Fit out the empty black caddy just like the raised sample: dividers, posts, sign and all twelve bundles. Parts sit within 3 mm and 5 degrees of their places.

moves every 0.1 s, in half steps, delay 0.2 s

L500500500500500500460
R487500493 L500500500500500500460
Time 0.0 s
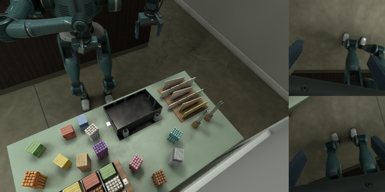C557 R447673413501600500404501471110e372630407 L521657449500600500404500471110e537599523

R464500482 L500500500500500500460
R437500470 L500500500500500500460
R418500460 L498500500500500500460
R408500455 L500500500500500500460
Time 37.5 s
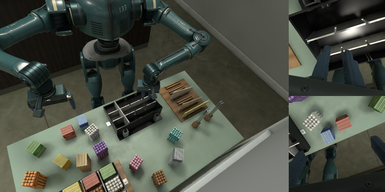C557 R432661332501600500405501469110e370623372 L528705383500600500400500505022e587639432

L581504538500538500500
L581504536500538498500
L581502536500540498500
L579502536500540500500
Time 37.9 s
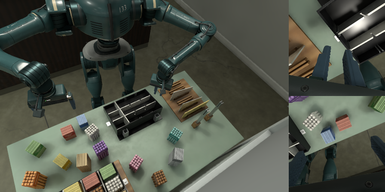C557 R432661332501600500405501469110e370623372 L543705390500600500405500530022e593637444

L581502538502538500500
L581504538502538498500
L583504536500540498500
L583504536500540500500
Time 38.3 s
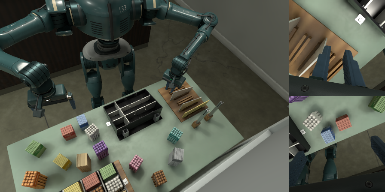C557 R432661332501600500405501469110e370623372 L563706399500600501419500559022e599635464

L579506536500538500500
L573512533500536500500
L556524526500528498500
L531534513500516498500
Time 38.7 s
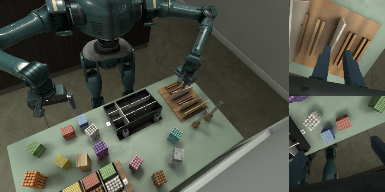C557 R432661332501600500405501469110e370623372 L578707406500600501436500577022e599634475

L510530505
L502514500
hold
hold
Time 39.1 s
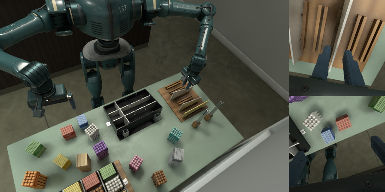C557 R432661332501600500405501469110e370623372 L586713409501600501448500585022e599634479

hold
L498518500
L498534500498500502500
L500544500
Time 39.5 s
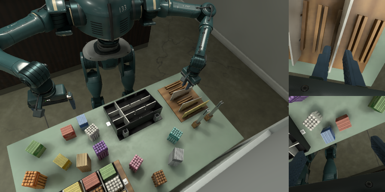C557 R432661332501600500405501469110e370623372 L586713409501600500447500585022e599634479

L500544500e502502484
L498540502e500506484
L500528500e499506486
L500516502e500502496
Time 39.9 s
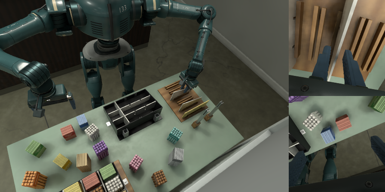C557 R432661332501600500405501469110e370623372 L585723409501600500447501585022e599636476

hold
L500500500
L500500500500500500478
hold
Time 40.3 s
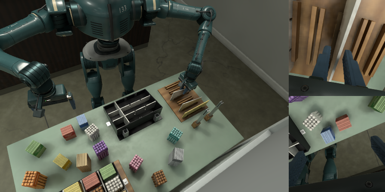C557 R432661332501600500405501469110e370624372 L585725409500600500447501585022e599636475

hold
hold
hold
hold
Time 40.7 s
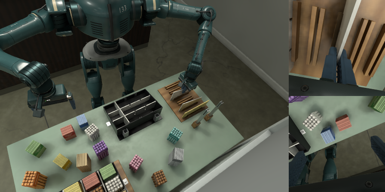C557 R432661332501600500405501469110e370624372 L585725409500600500447501585004e599636475

L500498500
L500488500
L500478500
L500470500
L500470500
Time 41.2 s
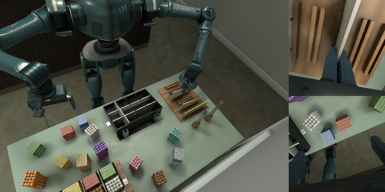C557 R432661332501600500405501469110e370624372 L585724409500600500447501585003e599636475

L500480498
L500492500
hold
hold
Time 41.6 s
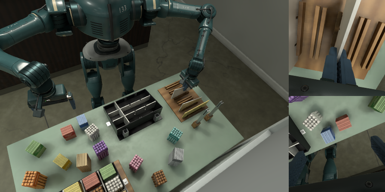C557 R432661332501600500405501469110e370624372 L585719409500600500447500585003e599635477

L500472500
L496442498500498500500
L485418490500490500500
L467416485502482500500
L450438479502472500500
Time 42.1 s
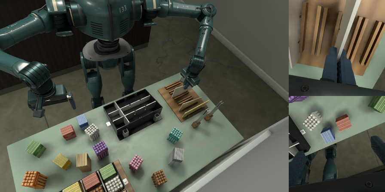C557 R432661332501600500405501469110e370624372 L585711409500600499446501584003e599633480

L436468474502464500500
L431488469500460500500
L431494469500460502500
L431496471500460502500
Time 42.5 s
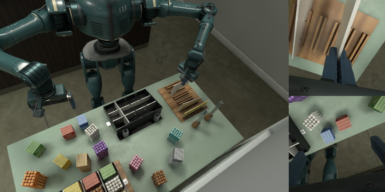C557 R432661332501600500405500469110e370624372 L574700404501600500429500571003e599633472

L431496471500460502500e494498439
L429496469500460500500
L429496469500460500500
L431498469500460500500
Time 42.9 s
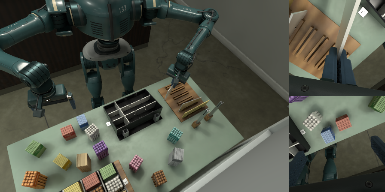C557 R432661332501600499405500469110e370623372 L561699398500600500414500550003e598633462

L433498469500460502500
L433498471500460502500
L431496471500460500500
L429496469498460500500e467498430
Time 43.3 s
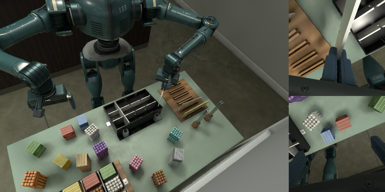C557 R432661332501600500405500469110e370623372 L546698392500600500403500523003e595634448

L431496469498460500500e464500434
L433496469500460500500e460504436
L433496469500460502500
L431496469498460502500
